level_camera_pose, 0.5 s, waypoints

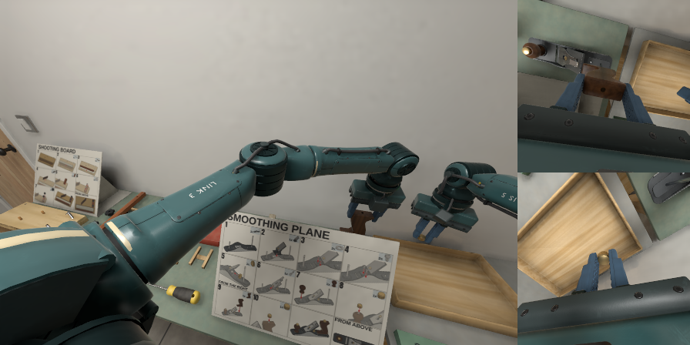R 480 423 333, 0 100 0, -80 0 60, 17. L 311 382 373, 4 99 17, 97 0 -25, 56. Base. Camera 597, 0 53 85, 100 0 0
R620606333500600500420500560017 L578595343504599517597500475056 B500500500

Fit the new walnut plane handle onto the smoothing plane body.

R620606333500600500420500560000 L578612344504598517597500475046
